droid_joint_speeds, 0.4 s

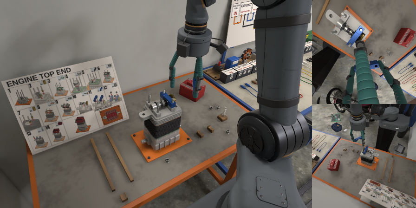R joints 50 -43 14 102 -22 75 -110, 487 -159 270, 0 -1 -100, 99 -13 0, 92. Torso joints 789. Base. Camera 36 242 684, 65 -39 -65, -50 -87 2

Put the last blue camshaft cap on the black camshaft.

[-0.35, -0.23, 0.02, -0.10, -0.05, 0.11, -0.45, 0.35, 0.000, 0.000, 0.000, 0.000]
